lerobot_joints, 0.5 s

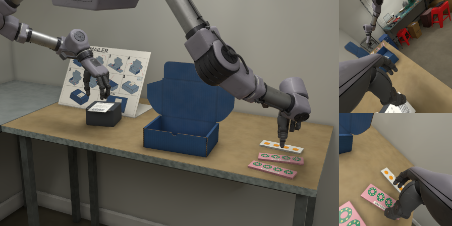R joints -4 40 62 -95 46 107, 416 -452 877, 0 0 -100, 86 50 0, 66, tips 15 6 124, 24 87 125, 5 87 125, -11 40 66, -27 38 60. L joints -49 38 122 -114 55 101, 119 192 956, 0 -1 -100, -17 99 -1, 66, tips 15 -7 125, 24 -87 125, 5 -87 126, -11 -40 66, -27 -38 59. Torso joints 627. Base. Camera -804 -1122 1415, 67 67 -32, 71 -71 1
{"right_j1.pos": -3.9, "right_j2.pos": 40.2, "right_j3.pos": 61.8, "right_j4.pos": -95.5, "right_j5.pos": 46.4, "right_j6.pos": 107.1, "right_grip.pos": 69, "right_thumb_x.pos": 15.4, "right_thumb_y.pos": 6.2, "right_thumb_z.pos": 124.2, "right_index_x.pos": 24.2, "right_index_y.pos": 87.1, "right_index_z.pos": 125.5, "right_middle_x.pos": 5.0, "right_middle_y.pos": 87.4, "right_middle_z.pos": 125.1, "right_ring_x.pos": -11.3, "right_ring_y.pos": 40.2, "right_ring_z.pos": 66.0, "right_little_x.pos": -27.0, "right_little_y.pos": 37.5, "right_little_z.pos": 59.6, "left_j1.pos": -49.2, "left_j2.pos": 38.3, "left_j3.pos": 122.3, "left_j4.pos": -114.0, "left_j5.pos": 54.7, "left_j6.pos": 100.6, "left_grip.pos": 68, "left_thumb_x.pos": 14.6, "left_thumb_y.pos": -6.8, "left_thumb_z.pos": 124.5, "left_index_x.pos": 24.2, "left_index_y.pos": -87.1, "left_index_z.pos": 125.1, "left_middle_x.pos": 5.0, "left_middle_y.pos": -87.5, "left_middle_z.pos": 125.5, "left_ring_x.pos": -11.3, "left_ring_y.pos": -39.8, "left_ring_z.pos": 65.9, "left_little_x.pos": -27.1, "left_little_y.pos": -37.8, "left_little_z.pos": 59.1, "t1.pos": 627.4, "forward.pos": 0.0, "left.pos": 0.0, "turn_left.pos": 0.0}

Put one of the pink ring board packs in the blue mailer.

{"right_j1.pos": -2.4, "right_j2.pos": 38.3, "right_j3.pos": 58.3, "right_j4.pos": -95.3, "right_j5.pos": 46.1, "right_j6.pos": 103.8, "right_grip.pos": 69, "right_thumb_x.pos": 15.4, "right_thumb_y.pos": 6.0, "right_thumb_z.pos": 124.2, "right_index_x.pos": 24.0, "right_index_y.pos": 87.3, "right_index_z.pos": 125.5, "right_middle_x.pos": 5.0, "right_middle_y.pos": 87.8, "right_middle_z.pos": 125.1, "right_ring_x.pos": -11.6, "right_ring_y.pos": 40.8, "right_ring_z.pos": 65.3, "right_little_x.pos": -27.3, "right_little_y.pos": 37.5, "right_little_z.pos": 59.6, "left_j1.pos": -49.2, "left_j2.pos": 38.4, "left_j3.pos": 122.3, "left_j4.pos": -113.9, "left_j5.pos": 54.6, "left_j6.pos": 100.6, "left_grip.pos": 68, "left_thumb_x.pos": 14.7, "left_thumb_y.pos": -6.7, "left_thumb_z.pos": 124.5, "left_index_x.pos": 24.1, "left_index_y.pos": -87.3, "left_index_z.pos": 125.1, "left_middle_x.pos": 5.0, "left_middle_y.pos": -87.3, "left_middle_z.pos": 125.6, "left_ring_x.pos": -11.3, "left_ring_y.pos": -39.8, "left_ring_z.pos": 65.8, "left_little_x.pos": -27.4, "left_little_y.pos": -38.1, "left_little_z.pos": 59.3, "t1.pos": 627.3, "forward.pos": 0.1, "left.pos": -0.2, "turn_left.pos": 0.0}
